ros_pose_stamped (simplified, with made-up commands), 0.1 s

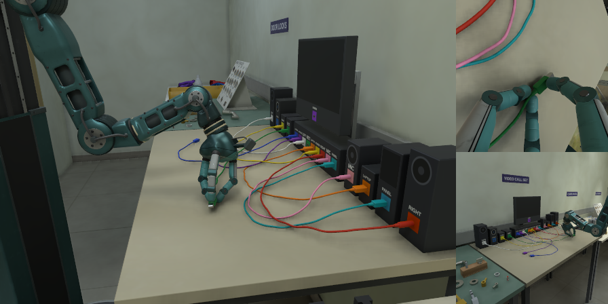R 471 10 869, 2 -55 -83, -80 -50 32, 19, tips 0 -11 153, 29 17 156, -8 5 153. Base. Camera 694 -684 1210, -25 92 -30, 97 25 -3
pose: {position: {x: 0.4708, y: 0.0101, z: 0.8692}, orientation: {x: 0.856, y: -0.429, z: 0.137, w: 0.255}}
gripper: {position: 0.0188}
thumb: {thumb_x: 0.0000, thumb_y: -0.0109, thumb_z: 0.1529}
index: {index_x: 0.0287, index_y: 0.0165, index_z: 0.1561}
middle: {middle_x: -0.0079, middle_y: 0.0046, middle_z: 0.1525}
base: {forward: 0.0000, left: 0.0000, turn_left: 0.000}

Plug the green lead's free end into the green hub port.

pose: {position: {x: 0.4707, y: 0.0093, z: 0.8678}, orientation: {x: 0.845, y: -0.423, z: 0.150, w: 0.290}}
gripper: {position: 0.0173}
thumb: {thumb_x: 0.0000, thumb_y: -0.0126, thumb_z: 0.1535}
index: {index_x: 0.0282, index_y: 0.0160, index_z: 0.1559}
middle: {middle_x: -0.0049, middle_y: 0.0026, middle_z: 0.1505}
base: {forward: 0.0002, left: 0.0000, turn_left: 0.000}
